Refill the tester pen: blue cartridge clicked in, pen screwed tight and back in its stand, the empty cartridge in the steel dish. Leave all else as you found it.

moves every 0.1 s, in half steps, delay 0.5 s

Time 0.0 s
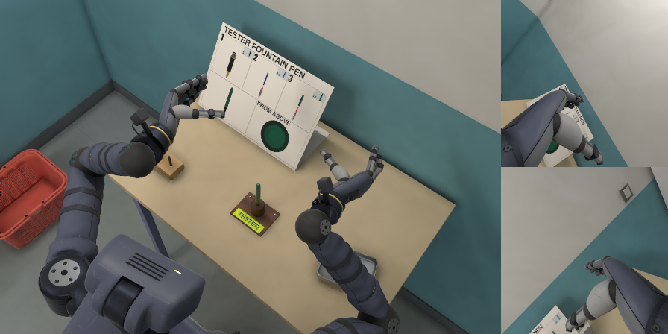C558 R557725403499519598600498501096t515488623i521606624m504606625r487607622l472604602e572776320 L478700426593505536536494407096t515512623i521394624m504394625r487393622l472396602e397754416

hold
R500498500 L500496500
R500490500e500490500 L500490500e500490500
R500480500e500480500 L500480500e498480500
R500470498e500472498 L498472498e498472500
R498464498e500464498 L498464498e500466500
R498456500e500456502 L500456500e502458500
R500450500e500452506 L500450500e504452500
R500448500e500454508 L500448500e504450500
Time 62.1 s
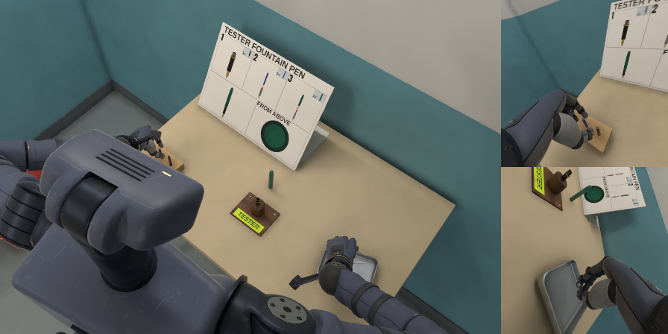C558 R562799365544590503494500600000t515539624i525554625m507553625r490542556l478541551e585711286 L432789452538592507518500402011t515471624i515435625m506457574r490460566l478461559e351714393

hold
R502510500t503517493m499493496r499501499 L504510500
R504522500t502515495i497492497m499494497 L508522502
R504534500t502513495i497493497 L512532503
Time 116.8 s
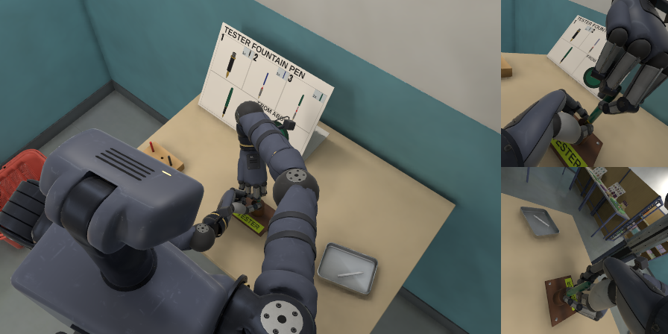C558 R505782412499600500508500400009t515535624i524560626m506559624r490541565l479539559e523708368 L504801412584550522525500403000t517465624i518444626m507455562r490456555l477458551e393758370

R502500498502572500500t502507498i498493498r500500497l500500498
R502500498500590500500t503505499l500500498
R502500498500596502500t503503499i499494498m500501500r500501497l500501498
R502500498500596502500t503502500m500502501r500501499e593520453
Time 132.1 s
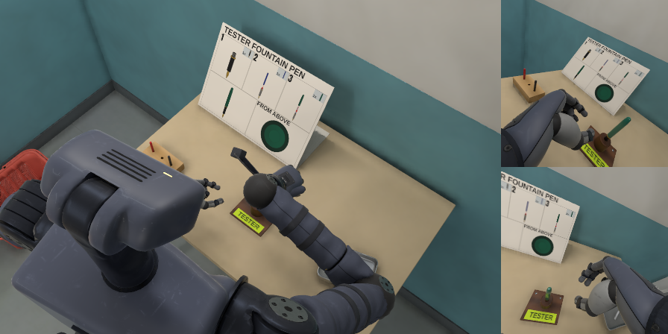C558 R519758398485597521580500560026t514526624i523567626m506567625r490540566l479539560e560737324 L477781408584550522525500403015t515474624i515432626m507456574r490460566l479461559e365745372

hold
hold
hold
hold
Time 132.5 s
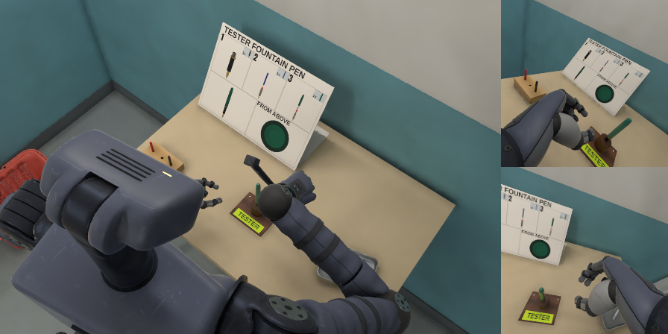C558 R522756395481595525580500560026t514526624i523567626m506567625r490540566l479539560e566736315 L476781408584550522525500403015t515474624i515432626m507456574r490460566l479461559e364745372

hold
hold
R500500500
hold
hold
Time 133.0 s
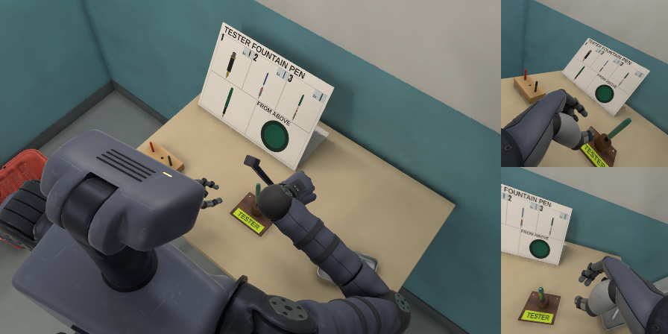C558 R522756395482595525580500560026t514526624i523567626m506567625r490540566l479539560e566736315 L476781408584550522525500403015t515474624i515432626m507456574r490460566l479461559e364745372

hold
hold
L500500500
hold
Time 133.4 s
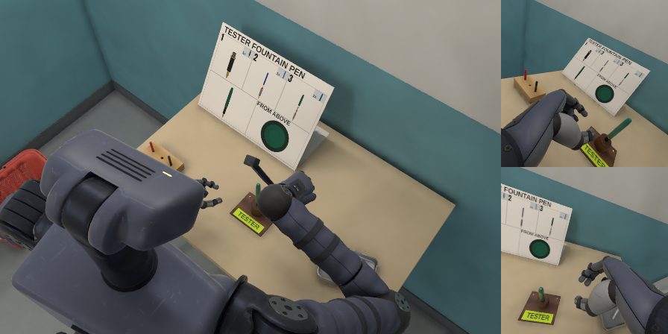C558 R522756395482595525580500560026t514526624i523567626m506567625r490540566l479539560e566736315 L476781408584550522525500403015t515474624i515432626m507456574r490460566l479461559e364745372

hold
hold
hold
hold
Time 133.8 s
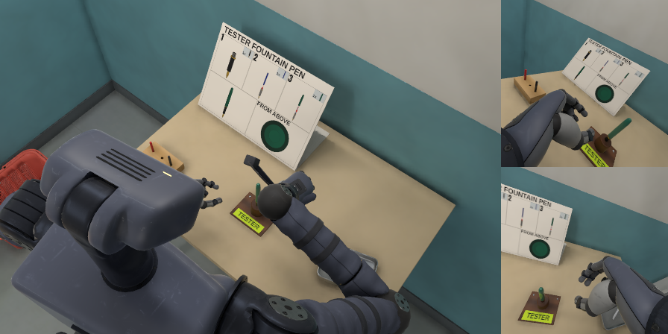C558 R522756395482595525580500560026t514526624i523567626m506567625r490540566l479539560e566736315 L476781408584550522525500403015t515474624i515432626m507456574r490460566l479461559e364745372

done
